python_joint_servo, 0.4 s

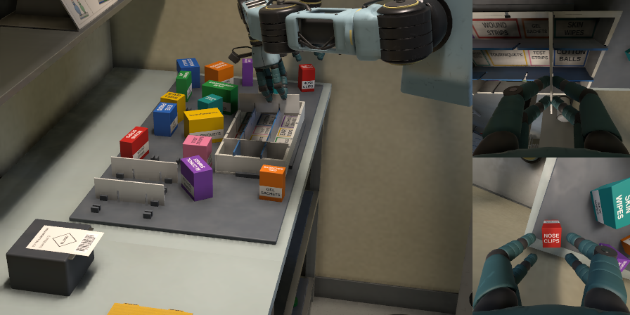R joints 82 52 -90 75 -93 82 160, 552 -340 114, 1 0 -100, 72 69 1, 44, tips 19 -30 131, 19 30 131, -19 31 131, -19 -31 131. L joints 80 -5 -91 47 -83 89 -18, 486 -57 102, -26 -7 -96, 35 -94 -2, 0, tips 19 6 130, 19 -7 130, -19 -7 130, -19 7 130. Torso joints 678. Base. Camera -385 1480 810, 48 -75 -45, -84 -54 0
right.servo_j([1.429, 0.902, -1.576, 1.309, -1.629, 1.427, 2.792])
right.gripper.move(0.044)
right.move_thumb(0.019, -0.030, 0.131)
right.move_index(0.019, 0.030, 0.131)
right.move_middle(-0.019, 0.031, 0.131)
right.move_ring(-0.019, -0.031, 0.131)
left.servo_j([1.389, -0.092, -1.586, 0.817, -1.449, 1.553, -0.315])
left.gripper.move(0.000)
left.move_thumb(0.019, 0.006, 0.130)
left.move_index(0.019, -0.007, 0.130)
left.move_middle(-0.019, -0.007, 0.130)
left.move_ring(-0.019, 0.007, 0.130)
torso.move(0.678)
base.move(0.000, 0.000, 0.000)

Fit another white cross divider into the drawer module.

right.servo_j([1.429, 0.900, -1.576, 1.306, -1.629, 1.427, 2.791])
right.gripper.move(0.045)
right.move_thumb(0.019, -0.031, 0.131)
right.move_index(0.019, 0.031, 0.131)
right.move_middle(-0.019, 0.032, 0.131)
right.move_ring(-0.019, -0.032, 0.131)
left.servo_j([1.382, -0.083, -1.608, 0.857, -1.480, 1.519, -0.283])
left.move_thumb(0.019, -0.007, 0.123)
left.move_index(0.019, 0.015, 0.118)
left.move_middle(-0.019, 0.014, 0.119)
left.move_ring(-0.019, -0.013, 0.119)
